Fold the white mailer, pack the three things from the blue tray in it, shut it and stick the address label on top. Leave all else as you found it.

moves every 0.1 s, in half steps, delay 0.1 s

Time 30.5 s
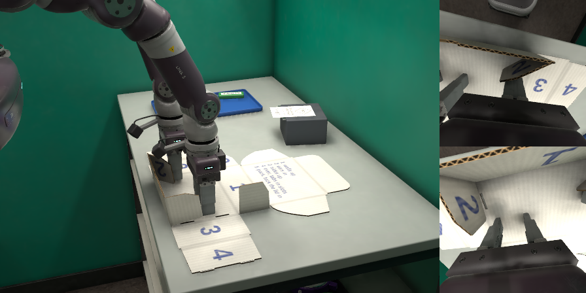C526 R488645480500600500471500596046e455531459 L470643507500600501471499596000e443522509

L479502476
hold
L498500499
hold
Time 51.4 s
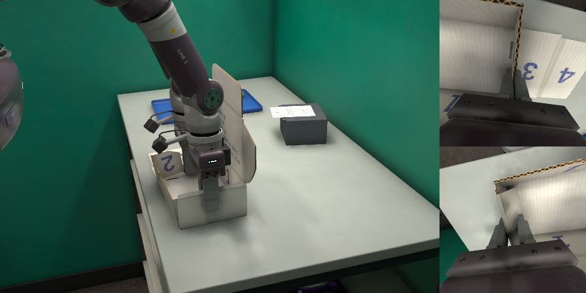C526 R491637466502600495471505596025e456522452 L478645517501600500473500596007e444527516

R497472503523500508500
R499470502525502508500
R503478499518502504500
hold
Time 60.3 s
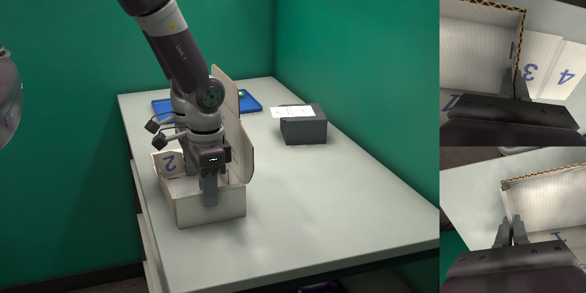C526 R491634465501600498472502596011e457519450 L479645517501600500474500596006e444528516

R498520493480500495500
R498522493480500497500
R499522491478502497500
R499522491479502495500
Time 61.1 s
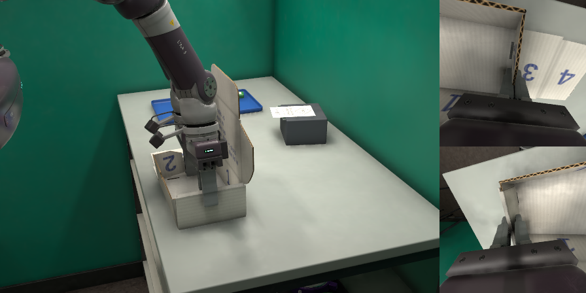C526 R492634465508597477473524593015e454522457 L479645517501600500474500596007e445528516

hold
hold
hold
R496512499509502505500 L494522500
R494504504522502510513 L494524500
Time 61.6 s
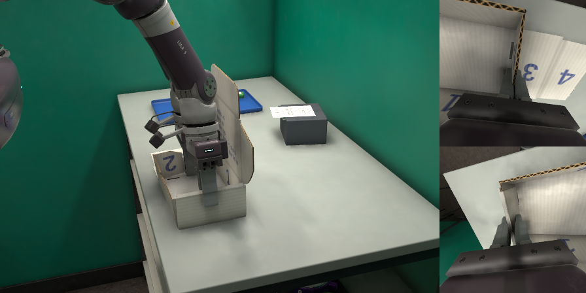C526 R492634465508597478472524593015e454522457 L479645517501600500474500596007e445528516

R495500509526502511500
R495498509523502508500
R499496510518500504500
R499496508512500502500
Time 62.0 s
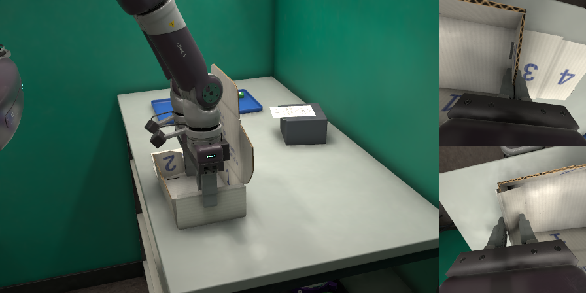C526 R491634466501600495472506596029e456519452 L479645517501600500474500596007e444528516

R500496506506500502500
R499494502501500503497
R499494502500502500509
R500498500500502500500
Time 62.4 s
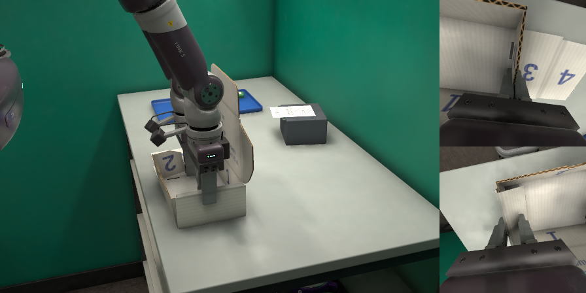C526 R490633467500600500472500596027e456517451 L479645517501600500474500596006e444528516

hold
R502500501
hold
hold
hold
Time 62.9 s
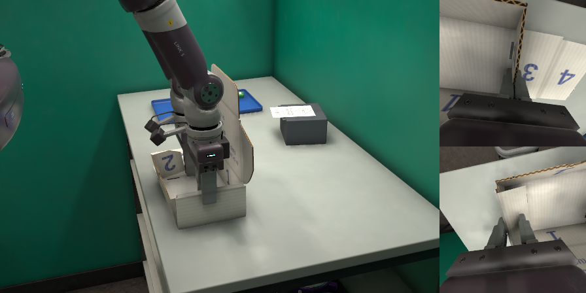C526 R490632467500600500472500596029e456517450 L479645517501600500474500596006e444528516

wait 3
R502502501
hold
hold
R505502497498500499490
R507502492496500499490
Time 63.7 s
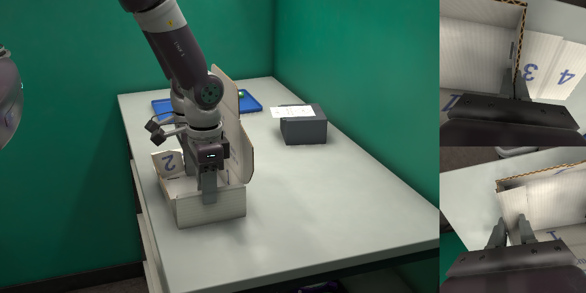C526 R490632467500600500472500596028e457517450 L479645517501600500474500596007e444528516

R505504491494500498476
R506504489494500498500
hold
L494524500
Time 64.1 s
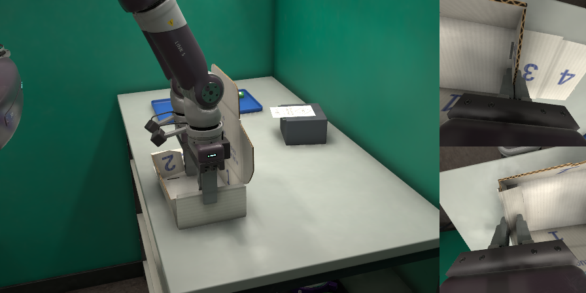C526 R491633466501600498471502596020e457517451 L479645517501600500474500596007e444528516

hold
hold
hold
hold
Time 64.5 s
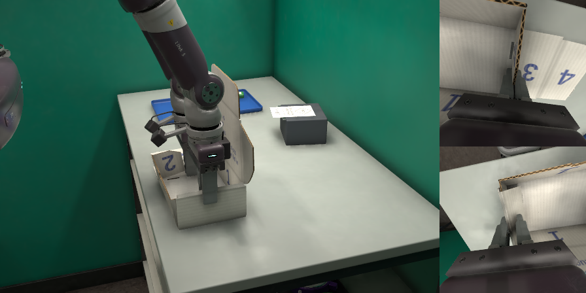C526 R491633466501600499471502596019e457517450 L479645517501600500473500596007e444528516

hold
hold
hold
L494522500501500503524
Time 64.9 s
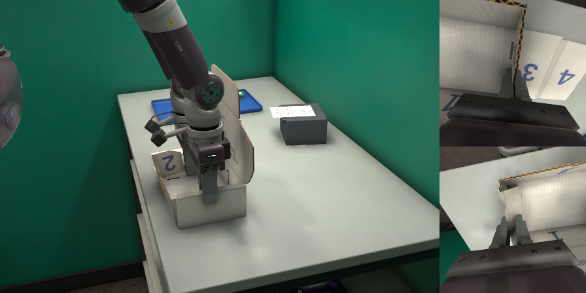C526 R491633466501600498471502596018e457517450 L479645517501600500473500596007e444528516

R503502497 L494508500
R502502501500502500500 L494492498499502502538
L496466492500510500500
L497438495500520500520
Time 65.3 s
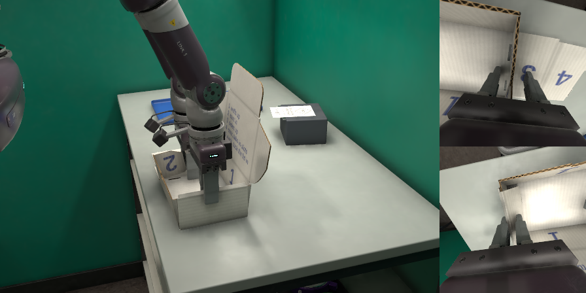C526 R492633466501600499472501596017e457517450 L479644517500600500475500597050e444527516

R496502501 L493426496500528500500
R496502501498500499500 L491428495500534500500
L493436496499536502500
L495448496501538503514
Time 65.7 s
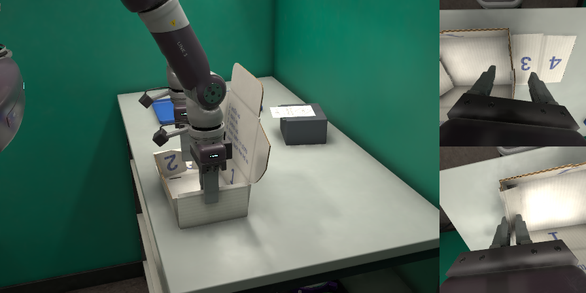C526 R492633466500600499472501596016e457517450 L478629516501600500496500600070e441514515

L495468496499538502500
L497482497500538500500
L496492499500536500500
L496496499500536500500
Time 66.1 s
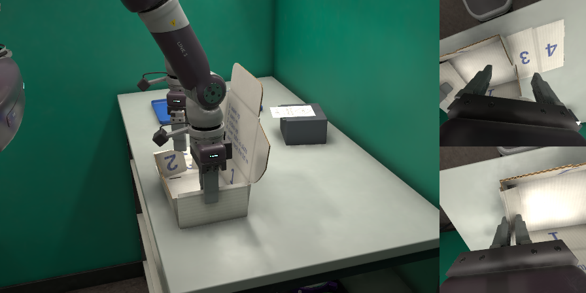C526 R492633466500600499472501596016e457517450 L477622516500600500524500597084e438508514

L496498501500536500500
L496498501500538500500
L496498499499538502500
L496498499499536502500
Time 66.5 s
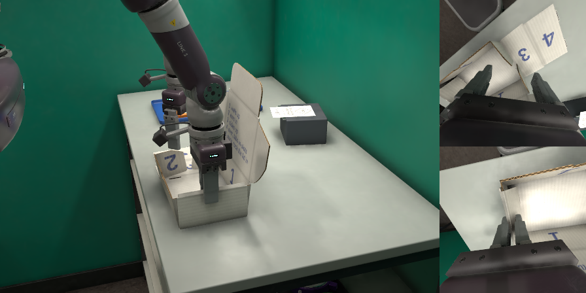C526 R492633466500600499472501596015e457517450 L476622516500600500550500586084e438507514

L498498499500536500500
L497498501500536500500
L496498501500536500500
L496498499500538500500
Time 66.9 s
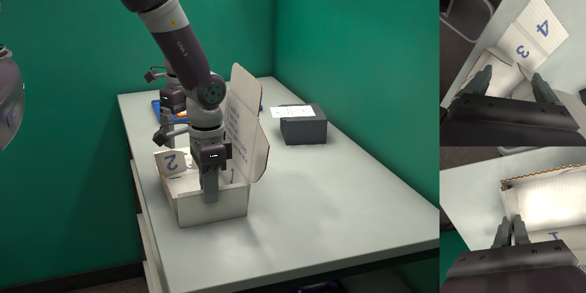C526 R492633466500600499472501596013e457517450 L476622516500600500572500570084e438507514

L496498499500538500500
L496498499500536500500
L496498499500536500500
L498498499500536500500
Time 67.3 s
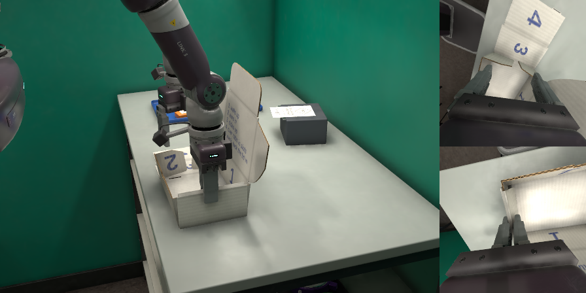C526 R492633466500600499472501596011e457517450 L476621515500600501588500547084e437507514

L497498501500530500500
L497498501500520500500
L497500501500510500500
L498500499
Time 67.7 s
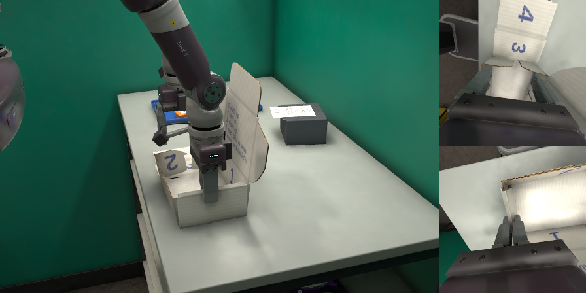C526 R492633466500600499472501596010e457517450 L476621515500600501596500529084e437506514

hold
L498498499
hold
hold
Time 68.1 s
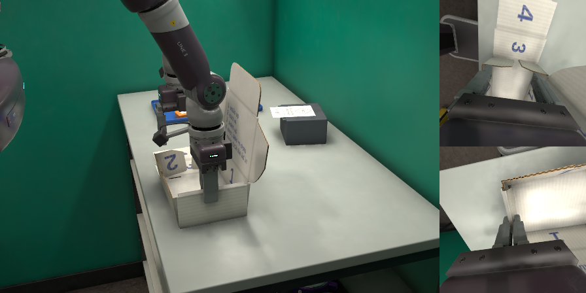C526 R492633466501600499472501596010e457517450 L476621515500600501596500529084e437507514

L496498501
L494496500
hold
hold
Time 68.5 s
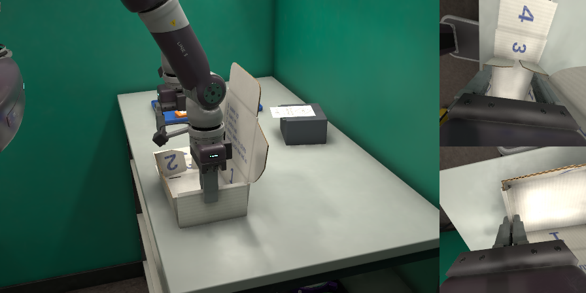C526 R492633466501600499472501596009e457517450 L475621515500600501596500529084e437506514

hold
hold
hold
hold
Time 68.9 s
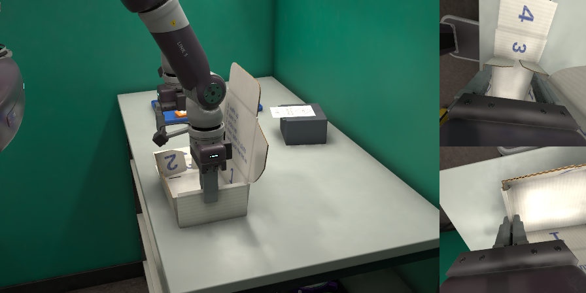C526 R492633466500600499472501596009e457517450 L475621515500600501596500529084e437506514

hold
hold
hold
hold
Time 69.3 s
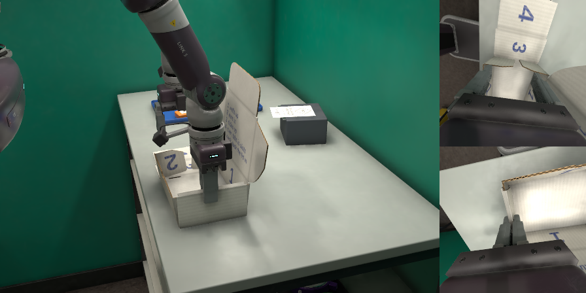C526 R492633466501600499472501596008e457517450 L475621515500600501596500529084e437506514

hold
hold
L503510505498502499482
L507520511498502499478
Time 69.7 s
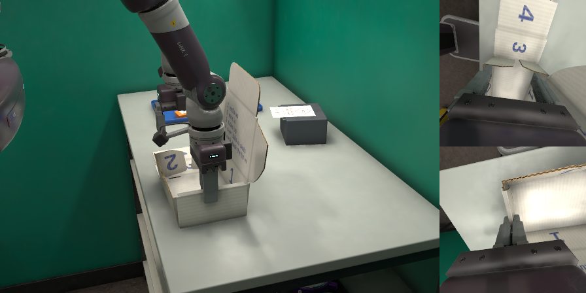C526 R492633466501600499472501596008e457517450 L475621515500600501596500528084e437506514

L504522508
L499520504500500500495
L497516501
L498512499501500498495
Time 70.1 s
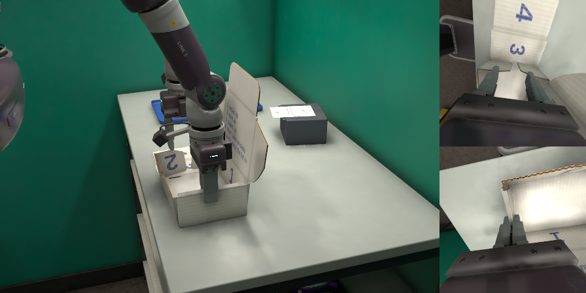C526 R492633466501600499472501596008e457517450 L476626517500600500596500528057e439510515

L498510499
L498512499500500500494
R498508499500500500500 L498516499
R500516500502500501500 L502518501
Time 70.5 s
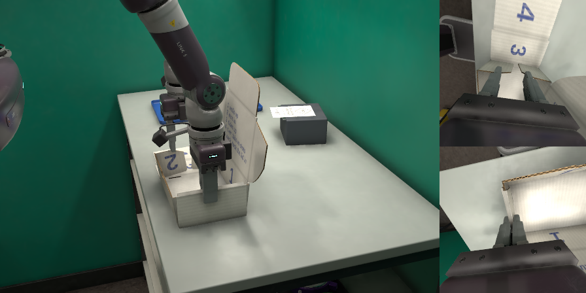C526 R491633466501600499472501596008e457517450 L476627517499600500596501527047e440512515

R500524500
R500532500502500501500
R500536500
R498536499501500503500 L502518501
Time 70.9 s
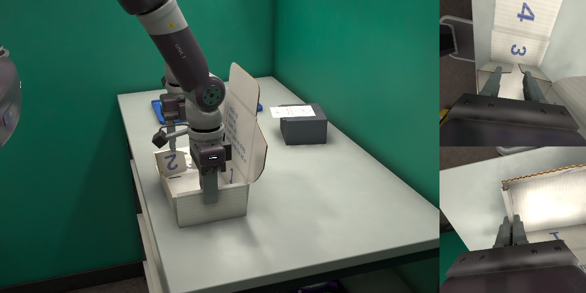C526 R491633466501600500472500596009e457518450 L476627517499600500596501527046e440513515

R498536499
R497536501503500503500
R498530499501500503500
R498524499499500502500
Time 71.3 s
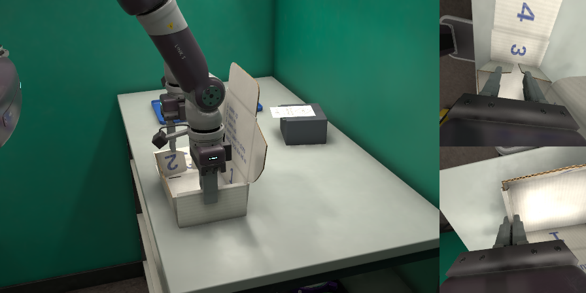C526 R491633466501600501472499596008e457519450 L476627517499600500596501527046e440513515

R498522499
R498522499499500502500
hold
hold
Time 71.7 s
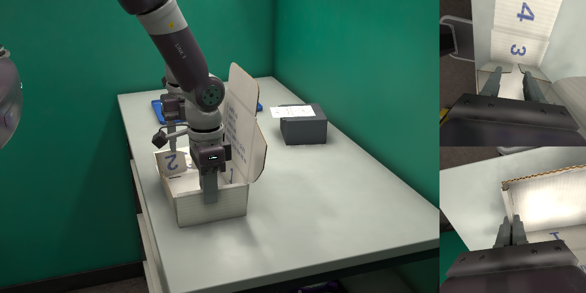C526 R491633466501600500472501596008e457518450 L476628517499600500596501527046e440513515

hold
hold
hold
R498520499 L494512498
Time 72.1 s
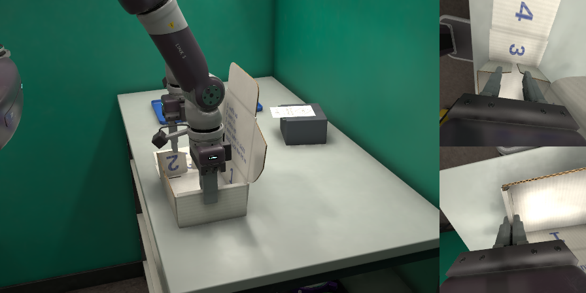C526 R491633466501600500472501596008e457518450 L477628517500600500596500527044e440513515

R498512499 L494500498
R498506499 L496486499500498500515
R498504499 L502484501
L509486503
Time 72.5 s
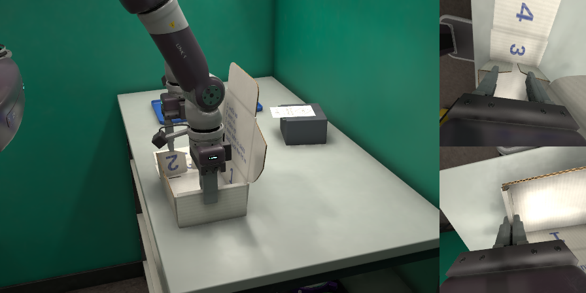C526 R491633466501600500472501596008e457518450 L476627517500600500596500528059e439511515

L508496503
L506504502
L502510501
L498514499500500500494
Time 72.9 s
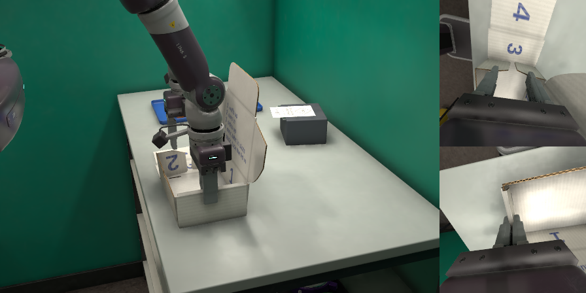C526 R491633466501600500472501596008e457518450 L478626517500600500596500528060e439511515

L494516498
L492514497500500500496
L492516497
L492516499
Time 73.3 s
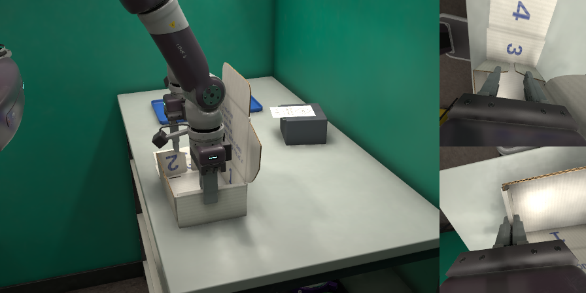C526 R491633466501600500472501596008e457518450 L478628517501600500596499528050e440513515

R498510499 L492516499
R498516499
R498522499
R498528499 L492516497
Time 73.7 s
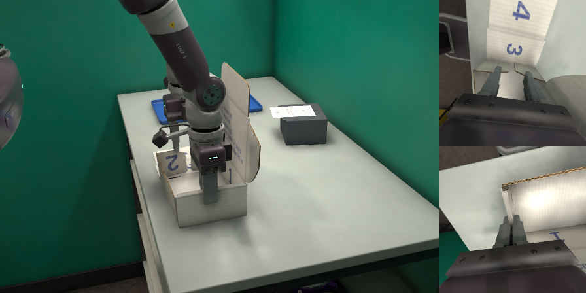C526 R491633466501600500472501596008e457518450 L478628517501600500596499528049e440513515

R498532499501500503500
R498532499503500503500
R498532499
R497530501
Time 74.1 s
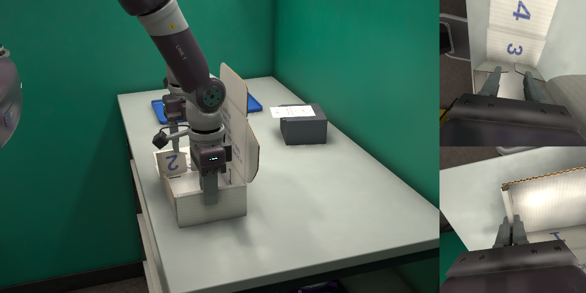C526 R491634466501600500472500596009e457519450 L478628517501600500596499528049e440513515

R498522499
R498516499499500502500
R498514499
hold
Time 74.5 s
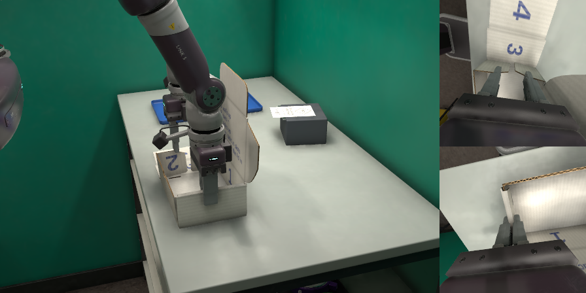C526 R491634466501600500472500596009e457519450 L478628517501600500596499528048e440513515

hold
R498520499497500501506
R498524499
R498528499
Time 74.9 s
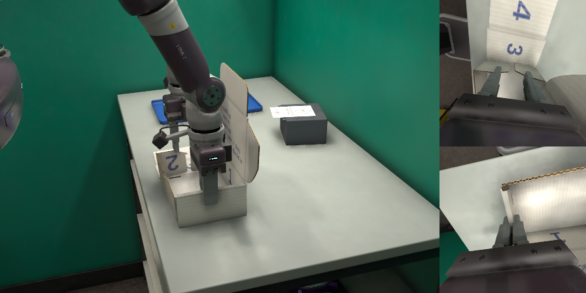C526 R491634466501600499472501596009e457519450 L478628517501600500596499528048e440513515

R498528499504500501500
R497530501509500505500
R497530503515500507500
R496530505
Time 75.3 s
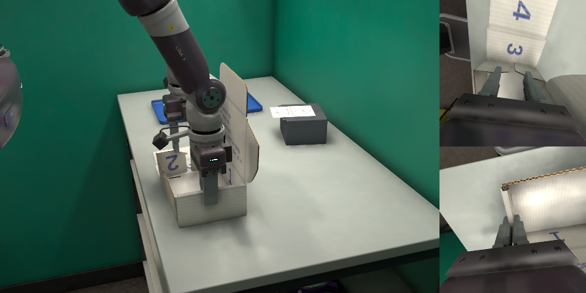C526 R491634466500600503472497596010e458519449 L478628517501600500596499528048e440513515

R497528503503500503506
R497524501496500501500
R499520497490500499500
R499518497492500499500
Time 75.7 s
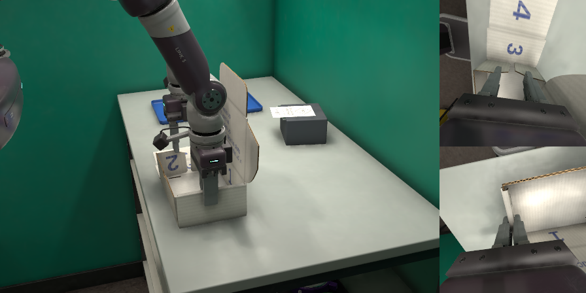C526 R491634467500600503472497596011e458519449 L478628517501600500596499528048e440513515

hold
hold
hold
hold
R498520499497500501490 L494502500
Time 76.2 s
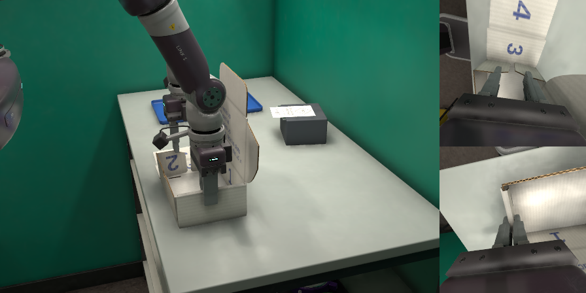C526 R491634466500600501472500596010e457519450 L478628517501600500596499528048e440513515

L493488502501498503522
R498522499 L493478508501488503500
L494470517500476500500
L492474523500468500500
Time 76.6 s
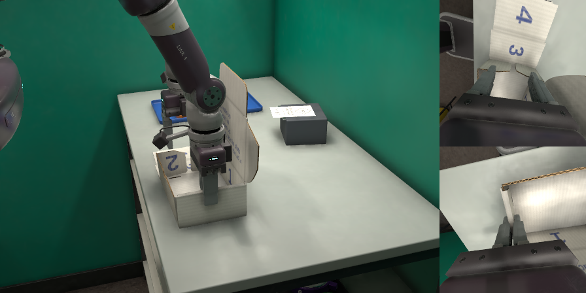C526 R491634466500600500472501596010e457519450 L476625518500600500594500534070e439511516

L492480525500468500500
L493486521500472500500
L495492515500480500500
L498496506500490500500
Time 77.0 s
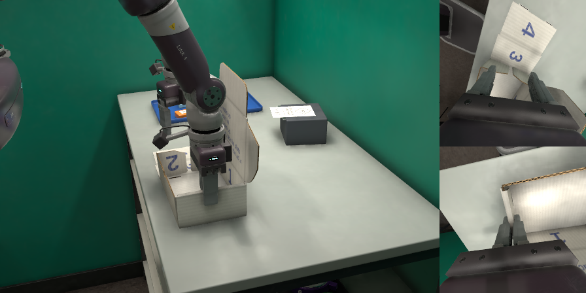C526 R491634466500600500472501596010e457519450 L475621523500600500585500552070e437506519

hold
hold
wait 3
L506502500
L506504500
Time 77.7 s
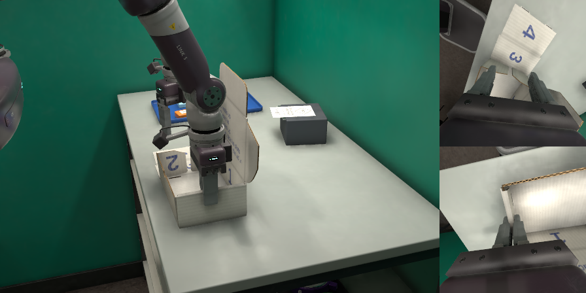C526 R491634466500600500472501596010e457519450 L474620523501600500583500556070e436506519

hold
hold
L501500504500494500524
L499500510499486502500
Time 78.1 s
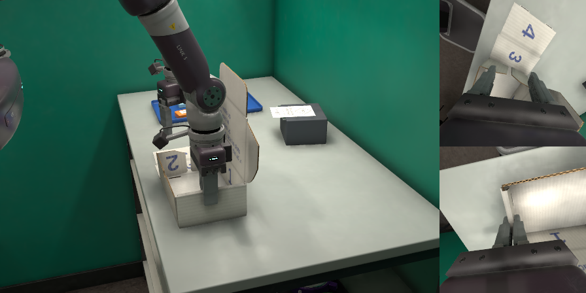C526 R491634466500600500472501596010e457519450 L475620523501600500583500556070e437506519

L495500520499476502500
L494502525502468501500
L493502527502466501500
L493500527500466500500
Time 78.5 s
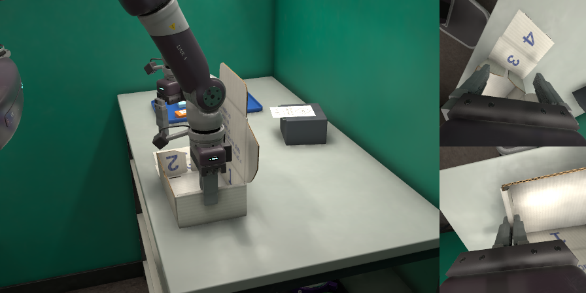C526 R491634466500600500472501596010e457519450 L474620527500600500573500569094e436506521

L493500527500464500500
L493502527500464500500
L492502529500464500500
L494500530500464500500
